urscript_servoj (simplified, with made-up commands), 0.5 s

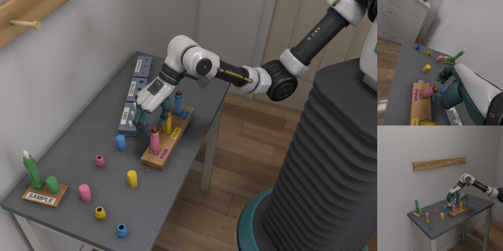R joints 30 5 94 15 -83 -12, 587 -226 131, 5 2 -100, 96 26 5, 39, tips 14 20 124, 24 74 126, 6 74 125, -10 40 66, -22 39 59. Torso joints 343. Base. Camera 817 430 833, -32 -63 -71, -91 41 5
servoj([0.5245, 0.0843, 1.6436, 0.2616, -1.4516, -0.2161])
rq_move(151)
set_thumb([0.014, 0.020, 0.124])
set_index([0.024, 0.074, 0.126])
set_middle([0.006, 0.074, 0.125])
set_ring([-0.010, 0.040, 0.066])
set_little([-0.022, 0.039, 0.059])
set_torso([0.343])
set_base([0.000, 0.000, 0.0000])

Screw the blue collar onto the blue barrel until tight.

servoj([0.5988, 0.1535, 1.6265, 0.4230, -1.5518, -0.3344])
set_thumb([0.015, 0.020, 0.124])
set_index([0.023, 0.074, 0.126])
set_little([-0.021, 0.039, 0.059])
